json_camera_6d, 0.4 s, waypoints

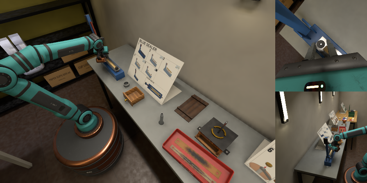R -281 -304 1140, 8 22 97, 100 -6 -7, 36. Base. Camera 710, -9 -67 -74
{"arm": {"position": [-0.281, -0.304, 1.140], "rotation": [-0.045, -0.974, 0.221, 0.996, -0.062, -0.071], "gripper": 0.036}, "base": [0.000, 0.000, 0.000]}

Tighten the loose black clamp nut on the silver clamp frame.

{"arm": {"position": [-0.279, -0.305, 1.142], "rotation": [-0.713, -0.700, 0.046, 0.631, -0.611, 0.479], "gripper": 0.036}, "base": [0.000, 0.000, 0.000]}
